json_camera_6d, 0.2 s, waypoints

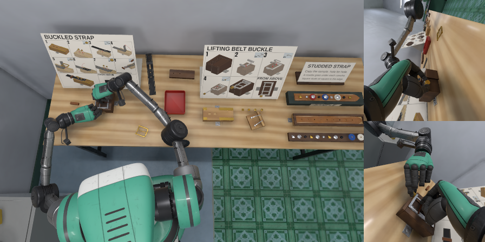R -406 -98 1155, -26 32 91, -95 11 -30, 0, tips 21 44 80, 17 50 125, 6 43 74, -10 40 66, -22 39 60. L -425 -51 1153, 24 -37 90, -96 7 29, 3, tips 13 -33 124, 16 -58 125, 7 -44 64, -9 -40 57, -21 -40 52. Base. Camera 1149, 1 -28 -96
{"right": {"position": [-0.406, -0.098, 1.155], "rotation": [0.194, 0.942, -0.276, -0.947, 0.106, -0.304], "gripper": 0.000, "thumb": [0.021, 0.044, 0.080], "index": [0.017, 0.050, 0.125], "middle": [0.006, 0.043, 0.074], "ring": [-0.010, 0.040, 0.066], "little": [-0.022, 0.039, 0.060]}, "left": {"position": [-0.425, -0.051, 1.153], "rotation": [0.173, 0.925, 0.339, -0.956, 0.074, 0.286], "gripper": 0.003, "thumb": [0.013, -0.033, 0.124], "index": [0.016, -0.058, 0.125], "middle": [0.007, -0.044, 0.064], "ring": [-0.009, -0.040, 0.057], "little": [-0.021, -0.040, 0.052]}, "base": [0.000, 0.000, 0.000]}

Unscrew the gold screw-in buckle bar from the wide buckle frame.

{"right": {"position": [-0.406, -0.099, 1.158], "rotation": [0.193, 0.941, -0.277, -0.947, 0.105, -0.302], "gripper": 0.000, "thumb": [0.021, 0.044, 0.080], "index": [0.016, 0.054, 0.125], "middle": [0.006, 0.043, 0.075], "ring": [-0.009, 0.040, 0.066], "little": [-0.022, 0.038, 0.060]}, "left": {"position": [-0.426, -0.051, 1.158], "rotation": [0.367, 0.900, 0.237, -0.790, 0.166, 0.590], "gripper": 0.000, "thumb": [0.018, -0.038, 0.123], "index": [0.016, -0.056, 0.124], "middle": [0.007, -0.045, 0.063], "ring": [-0.010, -0.042, 0.057], "little": [-0.021, -0.041, 0.051]}, "base": [0.000, 0.000, 0.000]}
